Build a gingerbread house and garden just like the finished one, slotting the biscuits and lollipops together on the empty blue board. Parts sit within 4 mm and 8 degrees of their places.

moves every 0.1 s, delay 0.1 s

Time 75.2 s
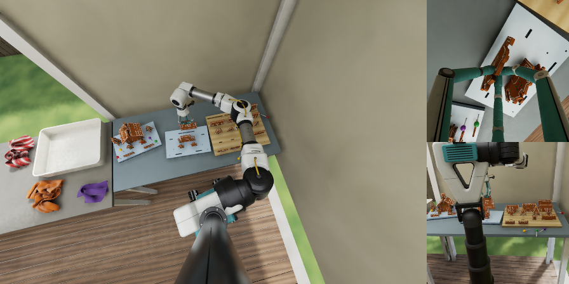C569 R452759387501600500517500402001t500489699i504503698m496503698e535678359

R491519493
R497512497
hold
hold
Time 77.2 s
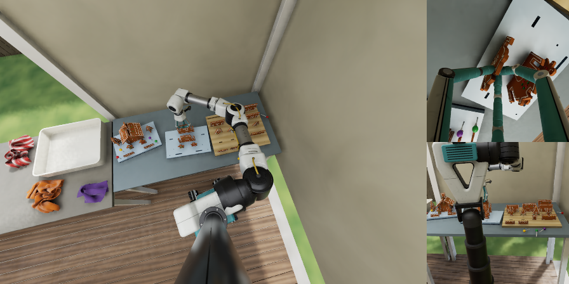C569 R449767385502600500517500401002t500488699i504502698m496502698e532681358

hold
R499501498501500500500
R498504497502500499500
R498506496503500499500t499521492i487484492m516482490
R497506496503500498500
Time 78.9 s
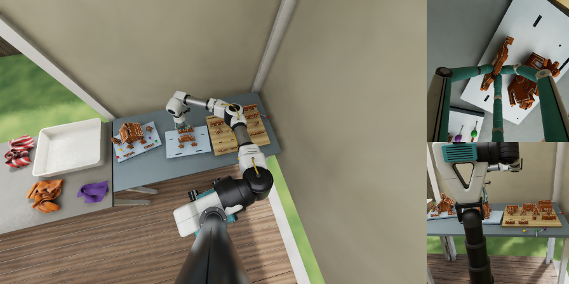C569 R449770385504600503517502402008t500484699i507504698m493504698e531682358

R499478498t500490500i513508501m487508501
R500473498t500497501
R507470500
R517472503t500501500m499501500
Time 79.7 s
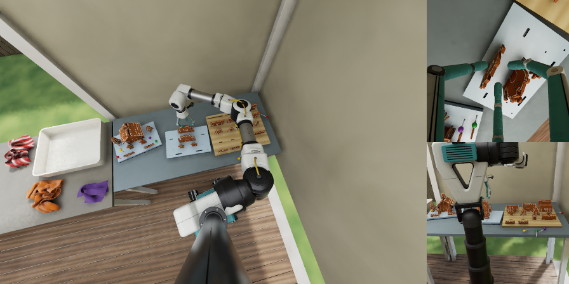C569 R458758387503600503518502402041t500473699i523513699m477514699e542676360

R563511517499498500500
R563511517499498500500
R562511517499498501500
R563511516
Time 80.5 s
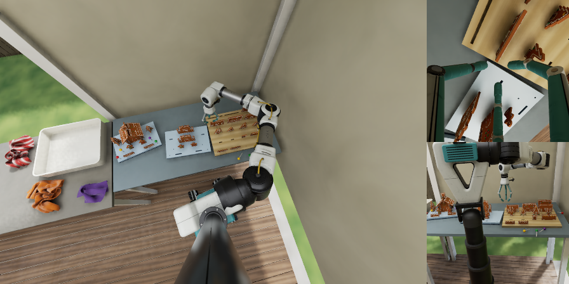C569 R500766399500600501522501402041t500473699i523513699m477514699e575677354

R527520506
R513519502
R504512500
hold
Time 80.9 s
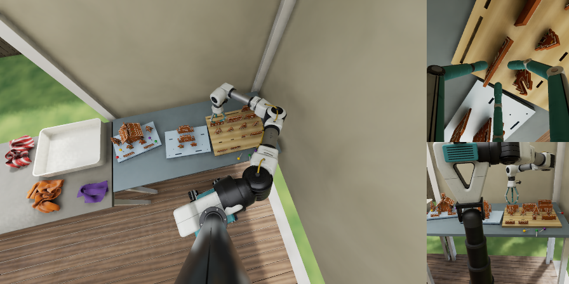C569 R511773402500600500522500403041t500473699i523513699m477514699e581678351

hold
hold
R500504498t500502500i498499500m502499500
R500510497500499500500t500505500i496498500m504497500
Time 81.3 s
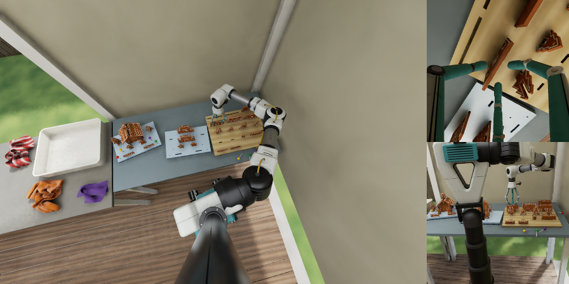C569 R511775402500600500522500403041t500473699i523513699m477514699e581679351

R501515497
R500515498t500505500i496498500m504498500
R500511499t500505500i496498500m504498500
R499505500t500505500i496498500m504498500
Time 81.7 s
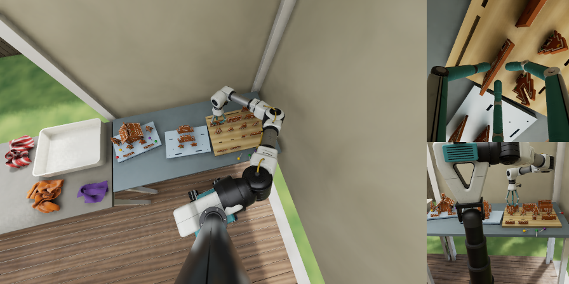C569 R512780402500600499523499403027t500480699i517510699m483510699e580681351

Rt500505500i497498500m504498500
Rt500505500i497498500m504498500
Rt500505500i497498500m504498500
Rt500505500i497498500m504498500
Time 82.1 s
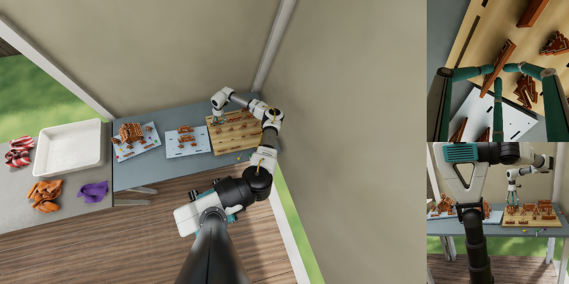C569 R512781402500600500523499403016t500487699i513508699m488508699e580682351

Rt500505500i497498500m503498500
Rt500501500i496498500m504497500
Rt500499500m499499500
Ri496497500m499500500
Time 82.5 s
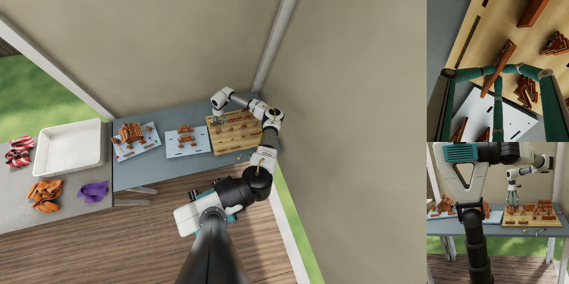C569 R512781402500600500523500403011t500488700i510506699m490506700e580682351

Ri496497500
R500498498i496497500
R500493498i495496500
R499487498i495496500
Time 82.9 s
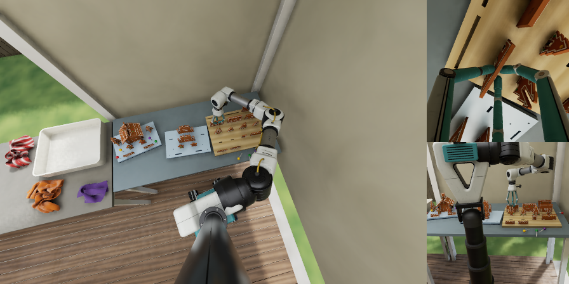C569 R512780402500600500523500403010t500487700i507505700m489507700e580682351

R498479499501501500500t500509497i491494496m509495497
R496473497501502500500t500517494i483489490m519489492
R489465494500507500500t500522491i476484485m524486488
R479459491500513500500m520487489
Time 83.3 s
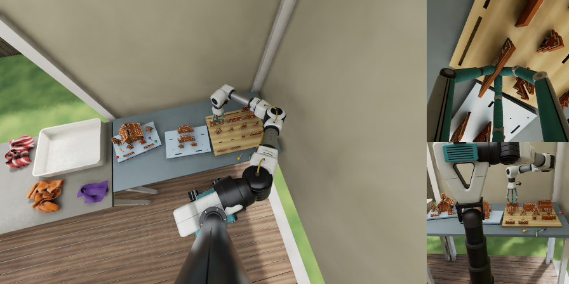C569 R511774402500600500522500402002t500489699i503504699m494504698e581680351

R464460485500522500500t500521492m521487489
R451464480500529500500i478483487e475492512
R444469477500534500500e468495513
R441470476500536500500e462495514
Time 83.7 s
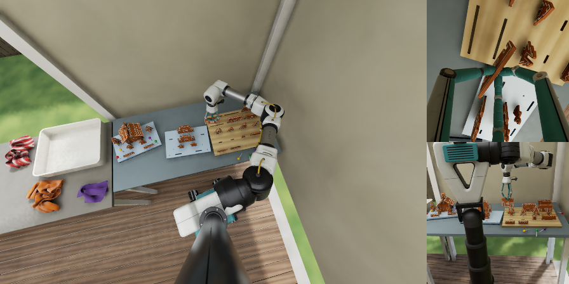C569 R499762397500600500496500400002t500490699i503504699m495504697e577676353

R441471476500537500500
R441471476499537500500
R442472476499537500500
R442472476500536500500
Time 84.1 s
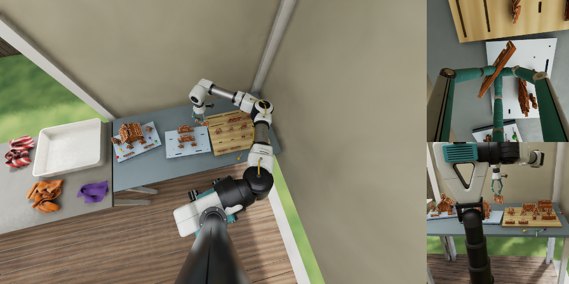C569 R480752390500600500455500411002t500490699i503504699m495504697e564674358

R441472476500536500500
R441471476500537500500
R441471476500537500500
R442474476500537500500
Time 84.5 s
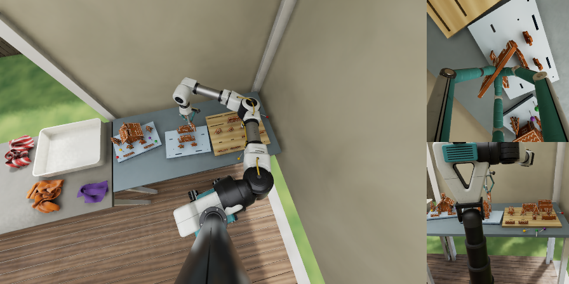C569 R460743382500600500422500437002t500490699i503504699m495504697e548673361

R443487476501536500500
R446501478501534500500
R460521482501525501500
R476534489500515501500i479483488
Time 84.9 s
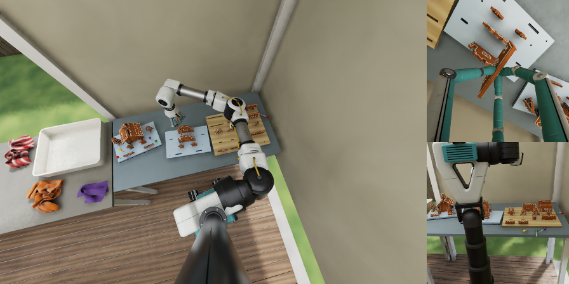C569 R442739375501600500404501474002t500490699i503504699m495504697e531672360

R491535495500507501500
R498527498
R500514498
R500506498
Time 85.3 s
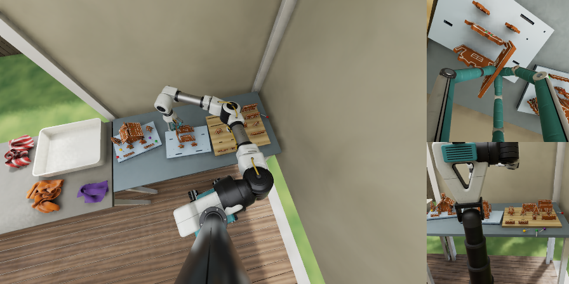C569 R438750374500600500401500483002t500490699i503504699m495504697e526677358

hold
hold
hold
R499500497502498499500
R499501496503497498500
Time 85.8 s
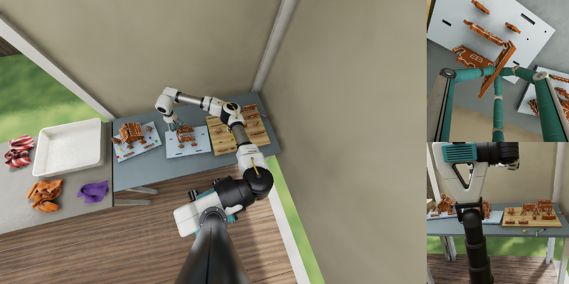C569 R438752374500600500402500483002t500490699i503504699m495504697e526678358

R498503495503496497500
R498505496502497498500
R499508497
R500511499
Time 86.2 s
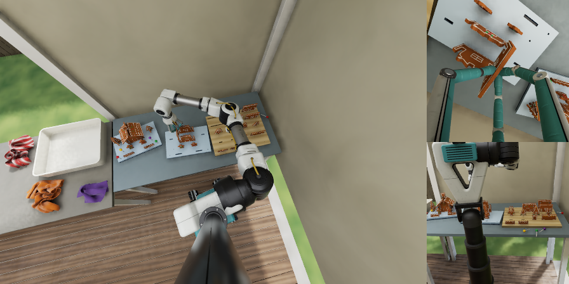C569 R438753373502600503402503479002t500490699i503504699m495504697e524678358

R501517499i480482488
R500522499
R499526498
R499526498
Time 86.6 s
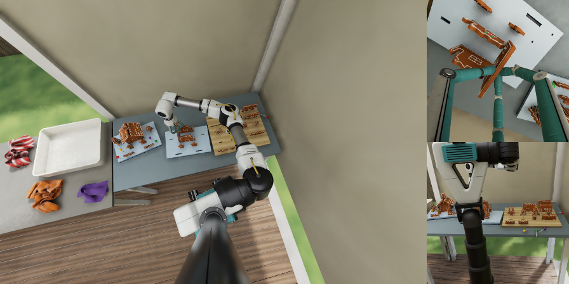C569 R438760373502600503402503479002t500490699i503504699m495504697e524682356

R500522498501500500500
R500517499
R500515499
R499515499
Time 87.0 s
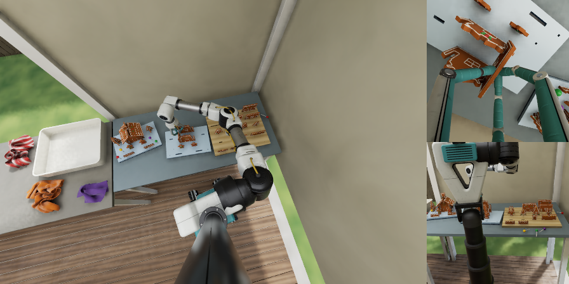C569 R438768373502600503402503479002t500490699i503504699m495504697e524685355

R499517499
R500518498
R500518498
R500516498
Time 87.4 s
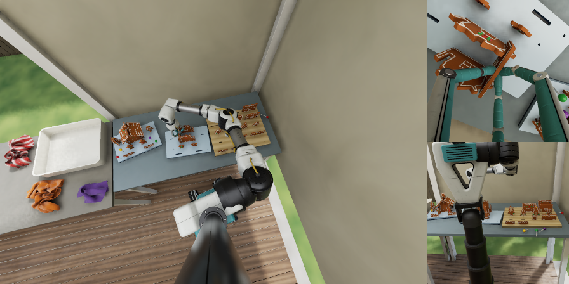C569 R438773373502600503402503479002t500490699i503504699m495504697e523687354

R500510499
R500504499
hold
hold
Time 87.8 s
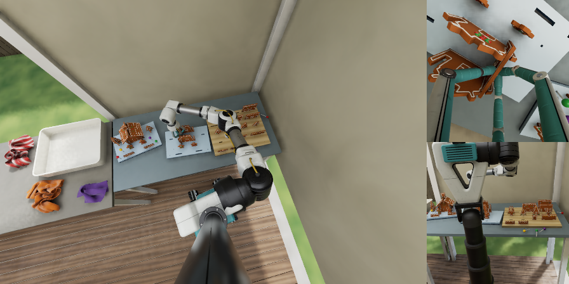C569 R438777373502600504402503479002t500490699i503504699m495504697e523689354

Rt500511496i490491495m511493495
R499498499t500500501i500500501m500500501
Rt500499500i501500500m499500500
Rt500499500i501500500m499500500
Rt500499499i501500499m498500499
R500498498t500498499i502501499m498501499
R500493498t500493500i511505500m494503501
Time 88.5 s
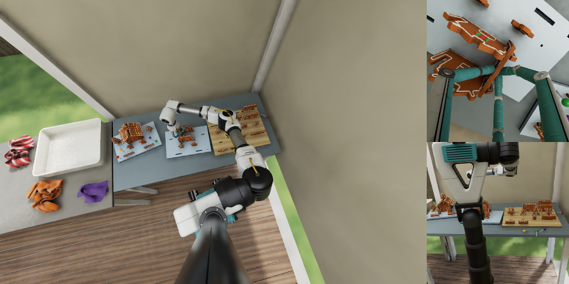C569 R438776373502600504402503479007t500487699i505506699m492505698e523689354

R500485498i512504500m493503501
R500476498t500497500i508502500m494502501
R503468499500499500500t500501500i502500500m497501501
R515465503500495500500
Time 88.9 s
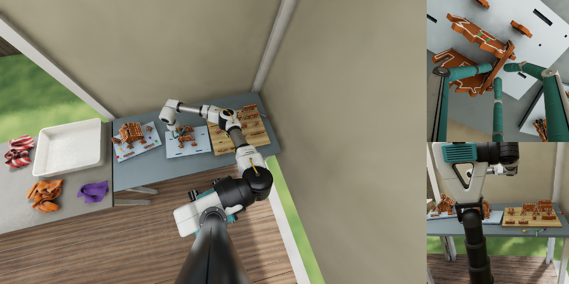C569 R438773373502600504402503479024t500481699i516509699m486508699e523687354

R530467508499490499500
R547477514499485499500
R558489517499482499500
R564497519499480499500
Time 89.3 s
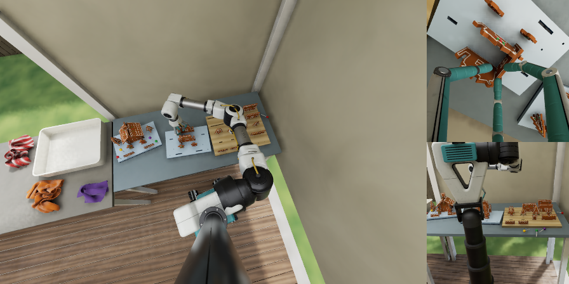C569 R446762376502600503405503470024t500482699i516509699m484509699e533682358

R565501519499480499500
R565501519499480499500
R564502520499480500500
R564502520499480500500
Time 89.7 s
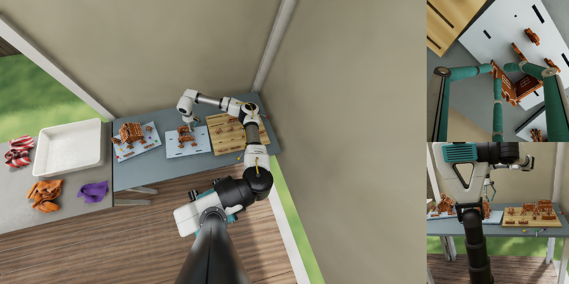C569 R468762382502600503414503449023t500482699i516509699m484509699e553680359

R564502519499480499500
R565501519499480499500e551490489
R565501520499480499500e550488487
R565501520499480500500
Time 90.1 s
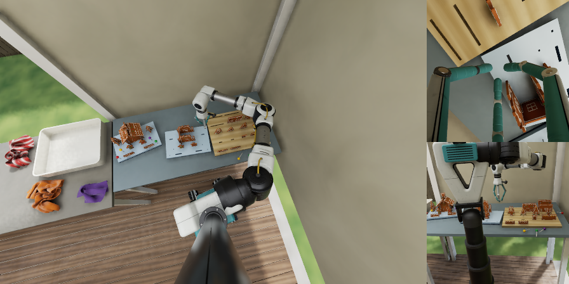C569 R489763389501600502429503430023t500482699i516509699m484509699e571678356

R564502520500479500500
R564502519500479499500
R564501520500480499500
R565501519499480499500
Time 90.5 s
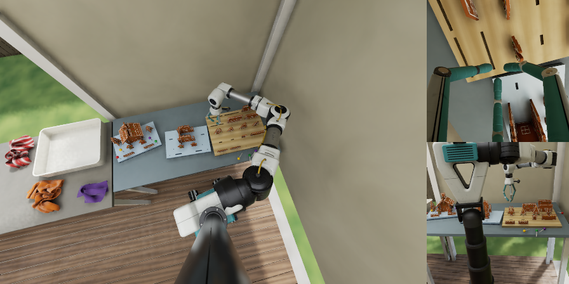C569 R511764396501600502447502415023t500482699i516509699m484509699e586675350

R565501520499480500500
R565501520500479500500
R565501520500480500500
R565501519500480500500
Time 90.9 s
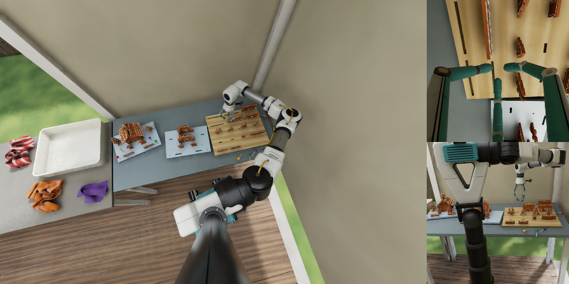C569 R533765403501600501469501405023t500482699i516509699m484509699e597672344

R565501519500480500500
R565501519500479500500
R564501520500479500500
R564501520500479499500
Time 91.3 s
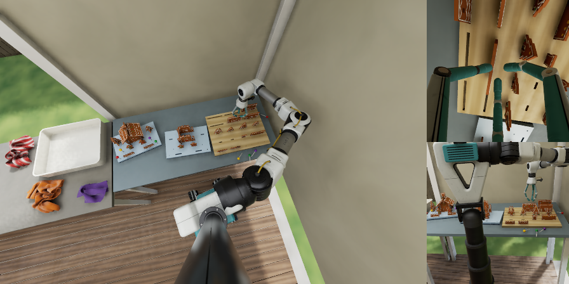C569 R555766410500600500492500400023t500482699i516509699m484509699e604670339

R563502519500480499500
R556508516500483499500
R545514513500486500500
R528518508500491500500
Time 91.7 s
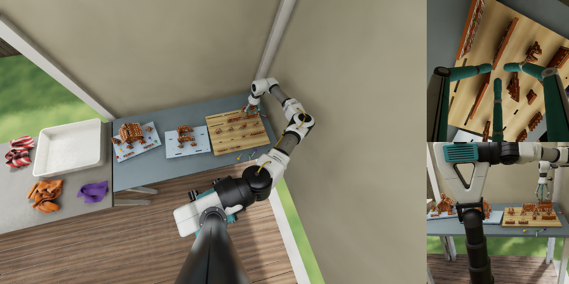C569 R578768418500600500517500401023t500482699i516509699m484509699e607671336

R514518503
R504512499
R500505498501499499500
hold
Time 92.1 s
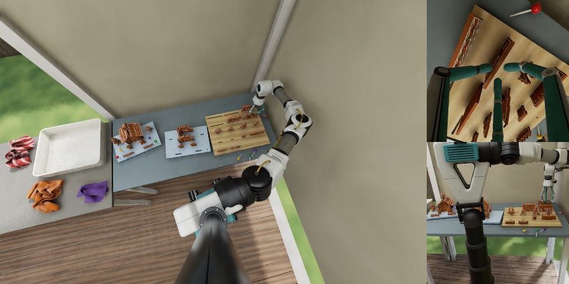C569 R583774419500600499523499403023t500482699i516509699m484509699e605673336

hold
hold
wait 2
R499497498
hold
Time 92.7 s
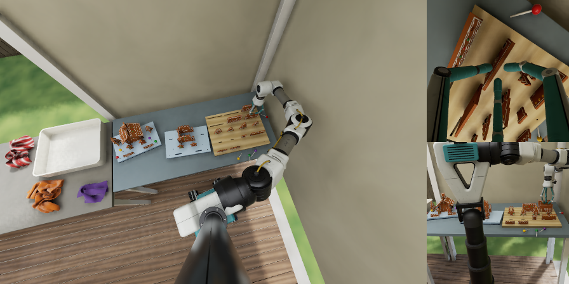C569 R583774419501600500524500403023t500482699i516509699m484509699e605673337

hold
hold
R500504498
R500510498500501501500e495504502
R500515497
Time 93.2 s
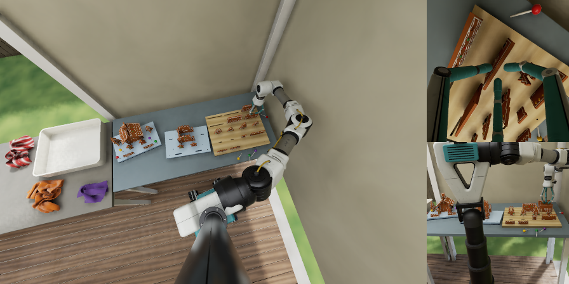C569 R584774419501600500523500403023t500482699i516509699m484509699e605673337

R500514498
R499510498
hold
hold
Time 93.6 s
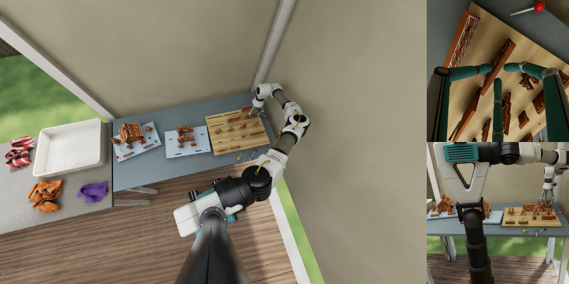C569 R584780419500600500523500403023t500482699i516509699m484509699e604674337

hold
hold
R500499499t500504500i496498500m504498500
hold
Rt500504500i496498500m504498500
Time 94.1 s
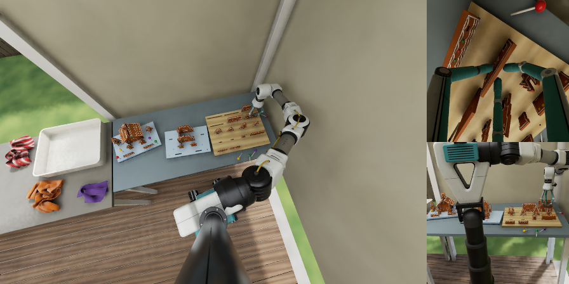C569 R584780419500600500523500403019t500484699i514508699m487508699e604674337

Rt500504500i496498500m504498500
Rt500504500i497498500m504498500
Rt500504500i496498500m504497500
Rt500499500i496497500m500499500
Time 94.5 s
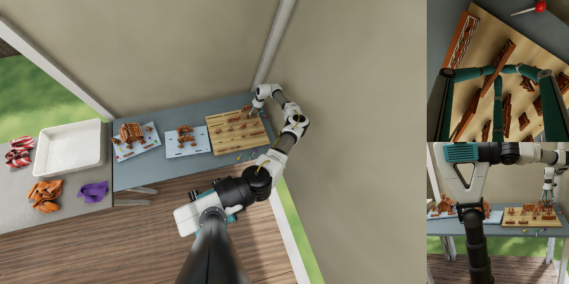C569 R584780419500600500523500403010t500489700i510506699m491506700e604675337

Ri496497500
Ri496497500
Ri495497500
Rt500504499i495497498m505497498
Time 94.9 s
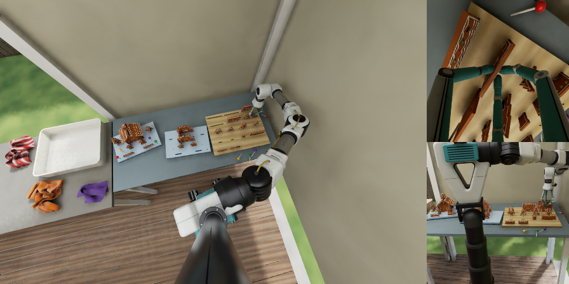C569 R584780419500600500523500403009t500486700i506504700m490505700e604675337

Rt500512496i487491493m515492494
R499493498t500519492i479486488m523487489
R499487498t500521492i477485487m523486488
R499479498i477485487m523486488
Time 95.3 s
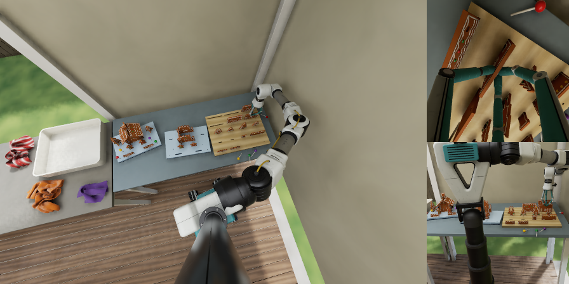C569 R584780419500600500523500403002t500489698i503503699m495504698e604675337

R499473498
R499463498
R498453498500499499500
R491444495500497500500
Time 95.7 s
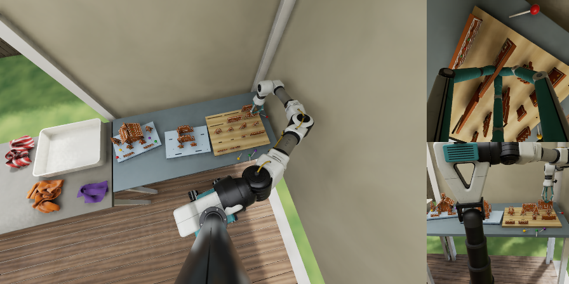C569 R584771419500600500523500403001t500489698i503504699m495504698e606671336

R483442492500494500500
R468450487500489500500
R454461483500484500500
R443475480500481499500
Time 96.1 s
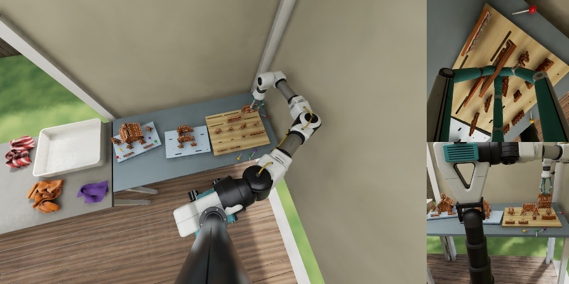C569 R577753417500600501531501405001t500489698i503504699m495504698e610665334

R438485478499479500500
R437491477499478500500
R437492477499478500500e485502513
R436492477500478500500e483501515
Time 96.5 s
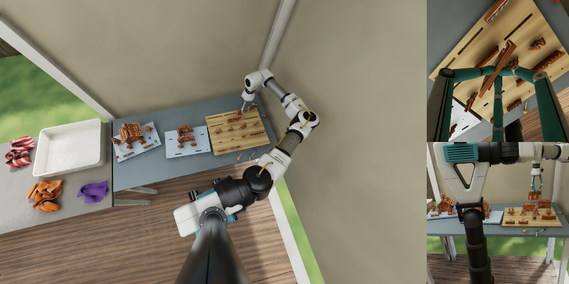C569 R557748410500600500553500415001t500489698i503504699m495504698e608664336

R436492477500478500500e481500516
R436493477500477500500
R437493477499478501500
R437493477499478501500
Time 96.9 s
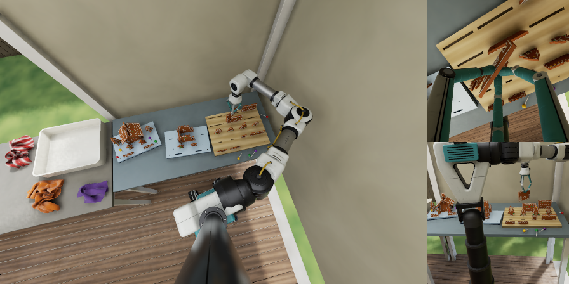C569 R536746403501600501573500432001t500489698i503504699m495504698e602664342

R437493477499478501500
R437492477500478500500
R436492477500478500500
R436492477500478500500
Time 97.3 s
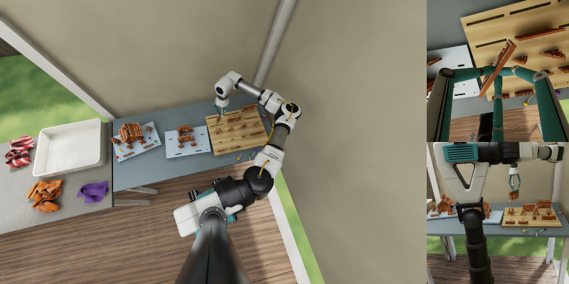C569 R512744395500600500590500456001t500489698i503504699m495504698e588666350

R436493477500477500500
R437493477500478500500
R437493477500478500500
R437493477500478500500
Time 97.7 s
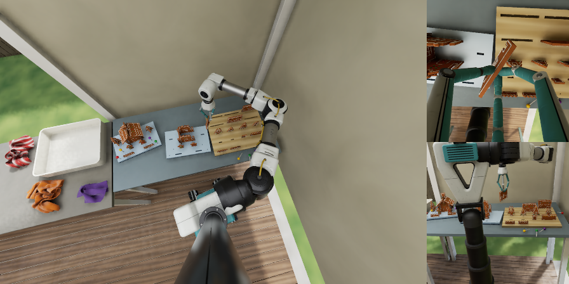C569 R494742389500600500597499478001t500489698i503504699m495504698e578667355

R437493477500478501500
R437497477501478501500
R441502478501479501500
R453515482501483500500e460506504
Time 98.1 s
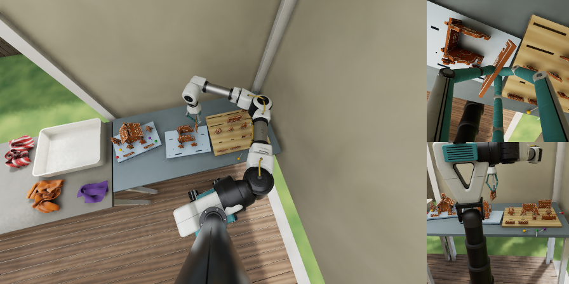C569 R473741382500600500600500504001t500489698i503504699m495503698e561668360

R468526488500489500500e472510501
R484529493500494500500
R494524496
R499514498
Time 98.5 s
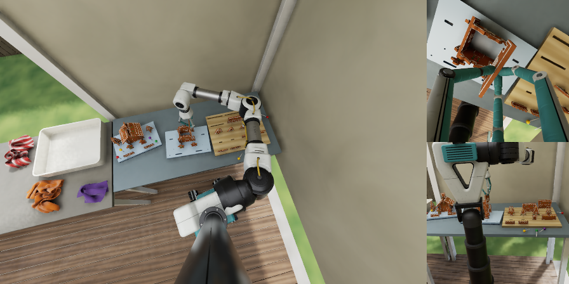C569 R463749378501600500599499517001t500489698i503504699m495503698e550670361

hold
hold
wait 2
R500501500500499501500
R500503501499497502500
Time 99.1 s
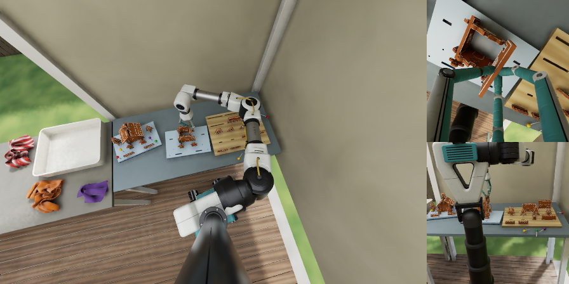C569 R462751378500600500599500517001t500489698i503504699m495503698e549672361

R500506501
R500508500
R500514499
R500520498
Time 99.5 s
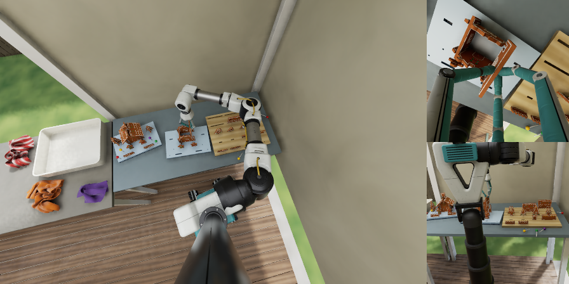C569 R462753379498600499598502519001t500489698i503504699m495503698e550673361

R500525498
R499527499
R499525499
R499521498
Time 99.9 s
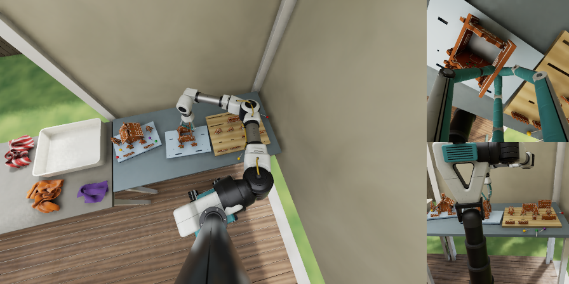C569 R462761379498600499598502520001t500489698i503504699m495503698e550677360

R500517498
R500517498
R500518499
R499519499
